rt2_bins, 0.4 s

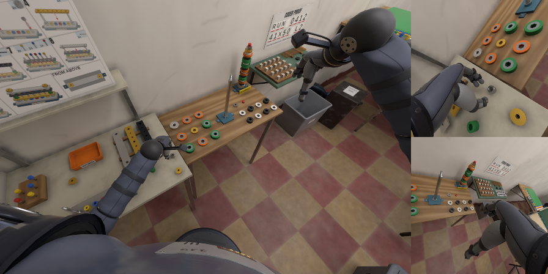R 600 -197 1188, 0 0 -100, 100 0 0, 96, tips 15 -12 123, 21 106 124, 4 106 125, -13 107 122, -28 104 102. L 465 252 854, 0 0 -100, -96 -28 0, 33, tips 15 -23 124, 24 -71 126, 6 -71 125, -10 -40 66, -21 -39 59. Base. Camera 122 13 1521, 57 10 -82, 18 -98 0

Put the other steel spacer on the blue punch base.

0 128 128 128 128 128 128 0 128 128 128 128 128 128 128 128 128 128 128 128 128 128 128 134 120 115 128 129 117 169 128 128 128 128 128 128 128 128 128 128 128 128 128 128 128 128 128 128
